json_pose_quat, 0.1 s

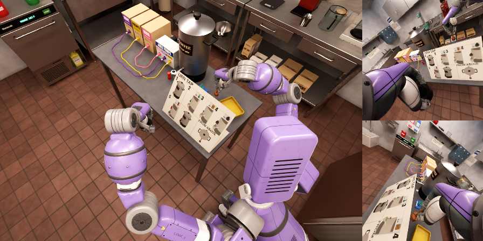R 511 -270 1184, 0 1 -100, 95 -31 0, 0, tips 15 37 124, 16 55 126, 7 44 66, -10 41 59. L 573 115 1242, 0 0 -100, -62 79 0, 36, tips 14 -19 124, 24 -71 125, 6 -71 125, -10 -43 56. Base. Camera 228 264 1872, 35 -35 -87, -70 -71 0
{"right": {"position": [0.511, -0.270, 1.184], "rotation": [0.003, -0.810, -0.586, -0.001], "gripper": 0.000, "thumb": [0.015, 0.037, 0.124], "index": [0.016, 0.055, 0.126], "middle": [0.007, 0.044, 0.066], "ring": [-0.010, 0.041, 0.059]}, "left": {"position": [0.573, 0.115, 1.242], "rotation": [0.001, -0.326, 0.945, 0.000], "gripper": 0.036, "thumb": [0.014, -0.019, 0.124], "index": [0.024, -0.071, 0.125], "middle": [0.006, -0.071, 0.125], "ring": [-0.010, -0.043, 0.056]}, "base": [0.000, 0.000, 0.000]}

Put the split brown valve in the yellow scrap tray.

{"right": {"position": [0.504, -0.317, 1.142], "rotation": [0.003, -0.863, -0.506, -0.001], "thumb": [0.016, 0.043, 0.122], "index": [0.017, 0.049, 0.124]}, "left": {"gripper": 0.021, "thumb": [0.016, -0.036, 0.121], "index": [0.022, -0.062, 0.123], "middle": [0.006, -0.063, 0.124], "ring": [-0.011, -0.042, 0.057]}}
